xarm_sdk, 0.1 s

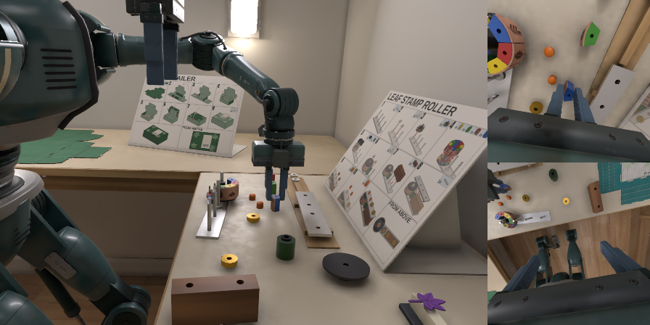R 317 -153 305, 0 0 -100, 0 -100 0, 110. L 522 69 35, 1 0 -100, 100 4 1, 19. Base. Camera 410 -676 328, 5 96 -28, 100 -4 3
right.set_servo_cartesian([317.3, -153.2, 304.9, 180.0, 0.0, 0.0])
right.set_gripper_position(850)
left.set_servo_cartesian([522.5, 69.0, 35.4, 179.6, 0.2, 92.4])
left.set_gripper_position(149)
base.move(0.0, 0.0, 0.0)

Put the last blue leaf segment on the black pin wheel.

left.set_servo_cartesian([522.4, 68.9, 35.5, 179.6, 0.3, 92.4])
left.set_gripper_position(113)
base.move(-0.2, -0.1, 0.0)
